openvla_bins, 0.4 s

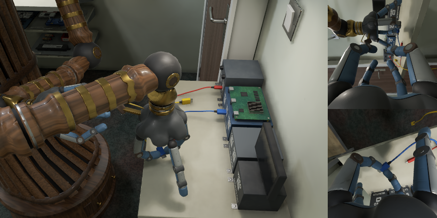R -5 126 783, 0 72 69, 90 -30 31, 11, tips 0 -15 161, 124 0 174, 0 16 161, -124 0 174. L -169 14 767, 100 6 -1, -6 100 -2, 48, tips 0 34 179, 34 0 179, 0 -34 178, -34 0 178. Camera 679, 0 -72 -69

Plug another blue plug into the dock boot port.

141 104 120 129 76 78 0 128 128 128 128 128 128 128 128 128 128 128 128 128 128 128 128 128 128 62 128 128 128 128 128 128 128 128 128 128 128 128
